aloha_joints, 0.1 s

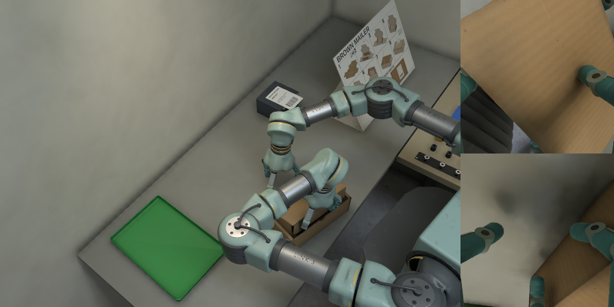R joints 88 7 -102 66 -105 86 42, 565 18 51, -5 14 -99, -98 16 7, 81, tips 0 -49 146, 42 24 146, -42 24 146. L joints 84 22 -89 123 -141 113 54, 407 45 105, 16 -2 -99, 98 -16 16, 98, tips 0 57 147, 49 -29 147, -49 -28 147. Torso joints 343. Base. Camera 19 625 1208, 50 -39 -77, -69 -72 -8
[1.469, 0.392, -1.547, 2.151, -2.469, 1.974, 0.942, 0.69, 0.000, 0.057, 0.147, 0.049, -0.029, 0.147, -0.049, -0.028, 0.147, 1.529, 0.122, -1.787, 1.149, -1.836, 1.496, 0.725, 0.57, 0.000, -0.049, 0.146, 0.042, 0.024, 0.146, -0.042, 0.024, 0.146, 0.343, 0.000, 0.000, 0.000]

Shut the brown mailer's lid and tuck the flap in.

[1.453, 0.382, -1.532, 2.056, -2.351, 1.983, 0.856, 0.69, 0.000, 0.056, 0.148, 0.051, -0.026, 0.147, -0.051, -0.029, 0.147, 1.529, 0.121, -1.787, 1.146, -1.836, 1.497, 0.723, 0.57, 0.000, -0.049, 0.146, 0.042, 0.024, 0.147, -0.041, 0.024, 0.146, 0.343, 0.000, 0.000, 0.000]
